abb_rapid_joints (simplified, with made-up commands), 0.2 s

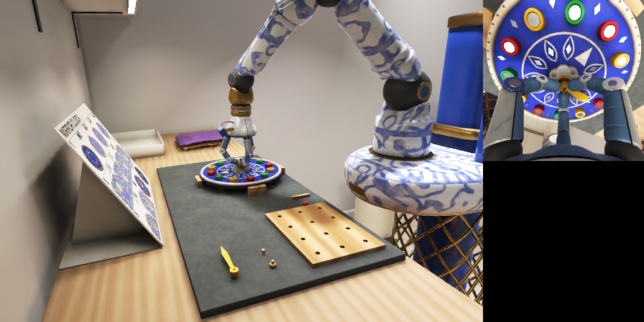R joints -4 39 -44 110 42 46 21, 450 -216 882, 5 2 -100, 9 -100 -1, 13, tips 0 -14 131, 14 8 132, -11 7 132. Torso joints 532. Base. Camera 741 656 1176, -30 -91 -29, -94 33 -4
MoveAbsJ [-3.8,39.4,-44.1,109.7,41.7,46.0,21.2], v10, fine, tool0;
g_MoveTo 12.6;
Set_thumb [0.0,-14.2,130.9];
Set_index [13.7,7.8,131.9];
Set_middle [-11.2,6.6,131.5];
Set_torso [531.7];
Set_base [0.0,0.0,0.0];

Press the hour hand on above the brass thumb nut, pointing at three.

MoveAbsJ [-4.2,38.9,-44.6,109.6,41.1,46.6,21.7], v30, fine, tool0;
g_MoveTo 17.8;
Set_thumb [0.0,-18.2,131.6];
Set_index [16.8,9.6,131.9];
Set_middle [-15.2,8.6,131.6];
Set_base [0.0,0.1,0.0];
